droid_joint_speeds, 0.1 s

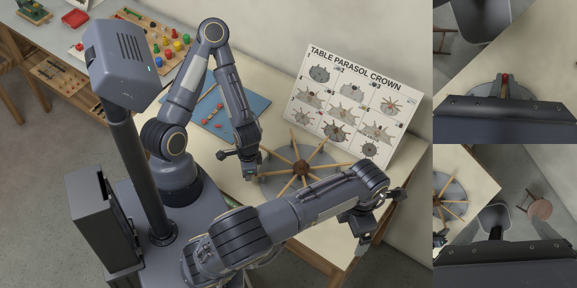R joints 1 8 6 100 -21 75 19, 404 -261 331, 0 0 -100, -15 -99 0, 110. L joints 29 52 44 135 -87 54 -106, 296 143 60, -2 0 -100, 24 97 0, 11. Torso joints 588. Base. Camera 3 -648 1364, 15 59 -80, 94 -34 -8

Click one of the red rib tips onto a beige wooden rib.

[0.00, 0.00, 0.00, 0.00, 0.00, 0.00, 0.00, 0.00, 0.01, -0.01, 0.00, 0.04, -0.02, -0.01, 0.03, 0.77, 0.000, 0.000, 0.000, 0.00]
